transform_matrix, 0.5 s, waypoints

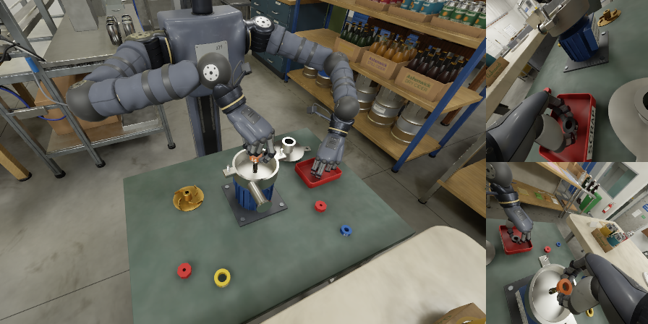R 578 -63 195, 0 0 -100, 85 53 0, 24, tips 15 26 124, 24 64 126, 6 66 125, -10 43 56, -22 42 51. L 585 185 19, 0 0 -100, -58 81 0, 24, tips 14 -25 125, 24 -64 126, 6 -64 126, -10 -43 56, -22 -42 51. Camera 939 -285 591, -63 32 -71, 44 90 1
right matrix: -0.529 0.849 -0.001 0.578 0.849 0.529 0.001 -0.063 0.001 0.000 -1.000 0.195; gripper: 0.024; thumb: 0.015 0.026 0.124; index: 0.024 0.064 0.126; middle: 0.006 0.066 0.125; ring: -0.010 0.043 0.056; little: -0.022 0.042 0.051
left matrix: -0.814 -0.580 -0.001 0.585 -0.580 0.814 -0.001 0.185 0.001 -0.001 -1.000 0.019; gripper: 0.024; thumb: 0.014 -0.025 0.125; index: 0.024 -0.064 0.126; middle: 0.006 -0.064 0.126; ring: -0.010 -0.043 0.056; little: -0.022 -0.042 0.051

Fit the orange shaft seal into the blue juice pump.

right matrix: -0.529 0.849 -0.001 0.577 0.849 0.529 0.001 -0.062 0.002 0.000 -1.000 0.173; gripper: 0.009; thumb: 0.018 0.049 0.117; index: 0.021 0.050 0.122; middle: 0.005 0.056 0.121; little: -0.021 0.042 0.051
left matrix: -0.814 -0.580 0.000 0.585 -0.580 0.814 -0.002 0.185 0.001 -0.001 -1.000 0.018; gripper: 0.009; thumb: 0.017 -0.048 0.118; index: 0.022 -0.051 0.121; middle: 0.005 -0.052 0.120
